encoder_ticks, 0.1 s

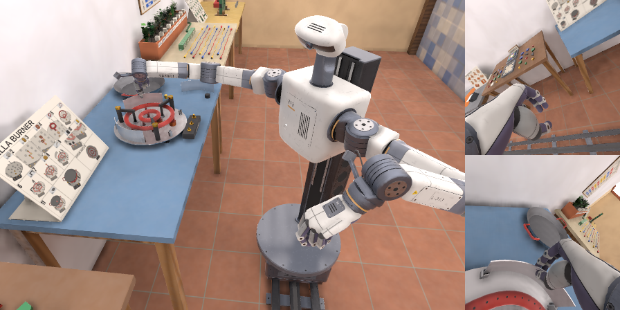R joints 76 65 -61 52 34 -93 78, 517 -755 106, -3 -8 -100, -15 -98 8, 0, tips 15 40 124, 24 51 125, 6 52 124, -10 42 56, -22 42 51. L joints 78 96 -52 117 102 -75 4, 420 410 223, 0 -1 -100, -94 34 0, 25, tips 15 -27 124, 24 -67 126, 7 -67 126, -10 -40 66, -21 -40 60. Torso joints 575. Base. Camera 802 681 819, -39 -68 -63, -86 50 -1
2915,2792,1352,2637,2434,995,2936,0,15,40,124,24,51,125,6,52,124,-10,42,56,-22,42,51,2939,3143,1453,3383,3205,1190,2098,25,15,-27,124,24,-67,126,7,-67,126,-10,-40,66,-21,-40,60,575,0,0,2048

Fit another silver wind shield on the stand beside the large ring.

2907,2795,1354,2641,2437,998,2941,1,17,54,118,22,43,122,5,46,121,-10,42,56,-21,41,51,2939,3144,1453,3383,3205,1190,2098,25,15,-26,125,24,-67,126,7,-67,126,-10,-40,66,-22,-40,59,575,0,0,2048
